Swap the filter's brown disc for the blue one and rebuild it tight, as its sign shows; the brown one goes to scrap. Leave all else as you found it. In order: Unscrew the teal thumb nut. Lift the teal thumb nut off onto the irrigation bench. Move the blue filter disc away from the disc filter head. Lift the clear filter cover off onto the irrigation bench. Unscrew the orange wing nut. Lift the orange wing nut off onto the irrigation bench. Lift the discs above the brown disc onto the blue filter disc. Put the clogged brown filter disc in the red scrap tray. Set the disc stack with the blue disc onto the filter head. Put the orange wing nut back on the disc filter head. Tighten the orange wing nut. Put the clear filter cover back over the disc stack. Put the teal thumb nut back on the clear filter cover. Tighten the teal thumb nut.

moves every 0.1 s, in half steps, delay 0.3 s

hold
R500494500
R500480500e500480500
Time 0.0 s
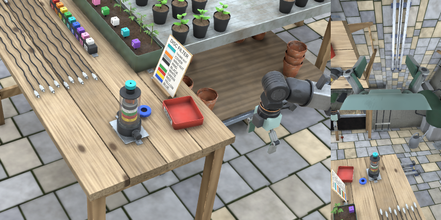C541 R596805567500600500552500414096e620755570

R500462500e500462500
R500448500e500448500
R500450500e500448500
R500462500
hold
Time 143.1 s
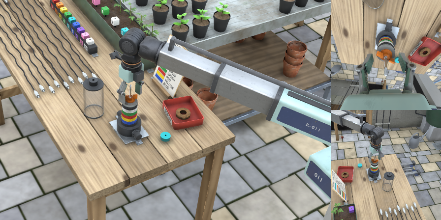C541 R489811623500600500566500575066e512757614

R500500500500498500466
hold
R500500500500508500500
R500500500500548500500
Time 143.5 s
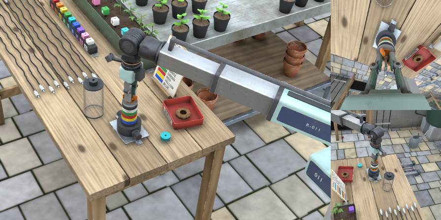C541 R489811623500600500553500585018e512757613

R500500500500594500500
R500500500500630500500
R500500500500644500500
R500502500500648500500
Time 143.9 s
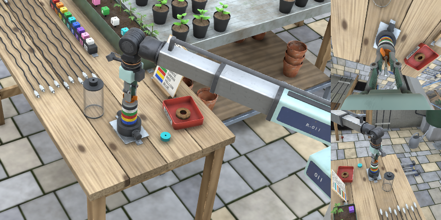C541 R489811623500600500563500578018e512757613

R500502500500650500500
R500502500500650500500
R500500500500650500500
R500500500500650500500
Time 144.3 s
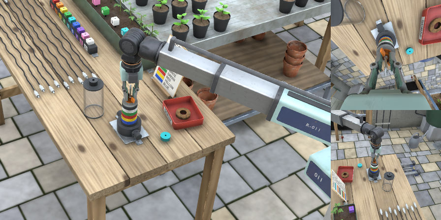C541 R489811623500600500600500508018e512757613

R500500500500650500500
R500500500500650500500
R500500500500650500500
R500500500500650500500
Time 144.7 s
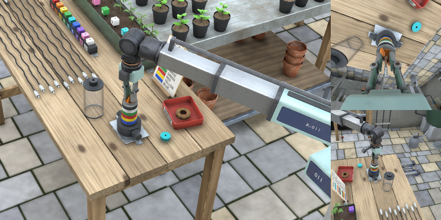C541 R489811623500600500572500431018e512757613

R500500500500650500500
R500500500500650500500
R500500500498650501500
R500500500498650501500
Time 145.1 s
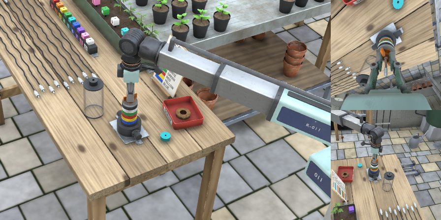C541 R489812623500600500506500400018e512757613

R500500500500650500500
R500500500500650500500
R500500500500650500500
R500500500500650500500
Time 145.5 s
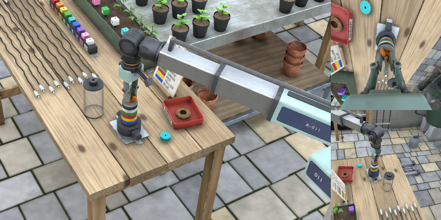C541 R489812623500600500422500438018e512757613

R500500500500650500500
R500500500500650500500
R500500500500650500500
R500500500500650500500
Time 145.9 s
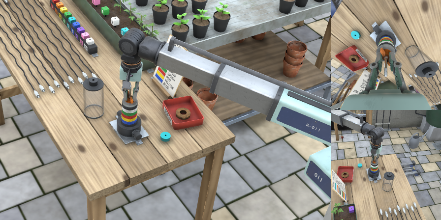C541 R489812623500600500402500518018e512757613

R500500500500650500500
R500500500500650500500
R500500500500644500500
R500500500500604500500
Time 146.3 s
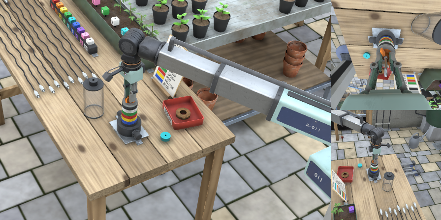C541 R489812623500600500449500586018e512757613

hold
R500500500500520500500
hold
hold
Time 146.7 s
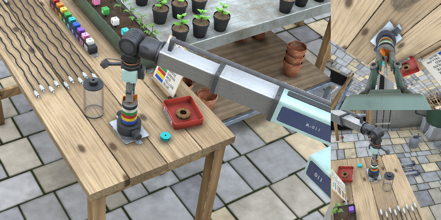C541 R489812623500600500520500598018e512757613

hold
R500500500500500500514
hold
hold
hold
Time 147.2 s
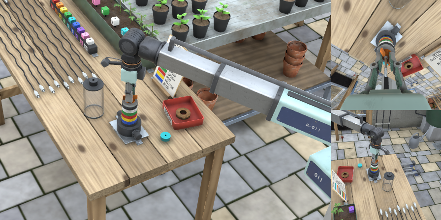C541 R489812623500600500524500597018e512757614

hold
hold
R500500500500474500534
R500500500500426500500
R500500500500380500500
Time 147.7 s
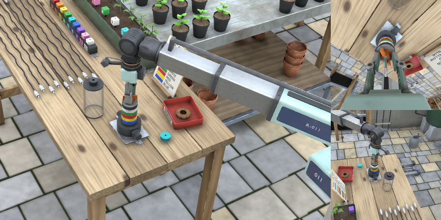C541 R489812623500600500524500597032e512757614

R500500500500354500500
R500500500501346502500
R500500500500344500500
R500500500500344500500
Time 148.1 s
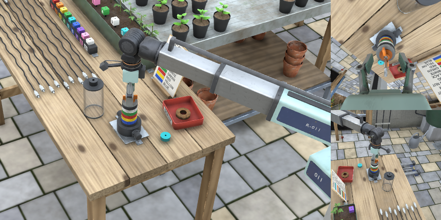C541 R489812623500600500492500600066e512757614

R500500500500344500500
R500500500500344500500
R500500500500342500500
R500500500500342500500
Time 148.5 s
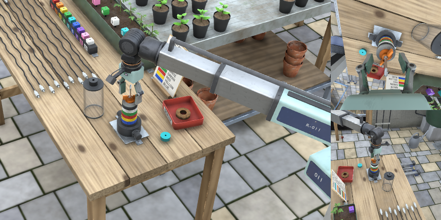C541 R489812623500600500418500558066e512757613

R500500500500342500500
R500500500500344500500
R500500500500344500500
R500500500500344500500
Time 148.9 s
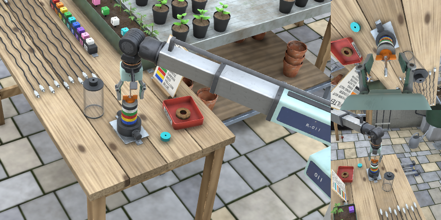C541 R489812623500600500404500472066e512757613

R500500500500342500500
R500500500500342500500
R500500500500342500500
R500500500500344500500
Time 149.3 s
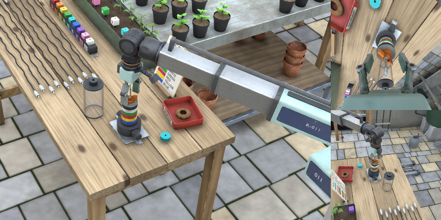C541 R489812623500600500451500413066e512757613

R500500500500344500500
R500500500500344500500
R500500500500342500500
R500500500501342502500
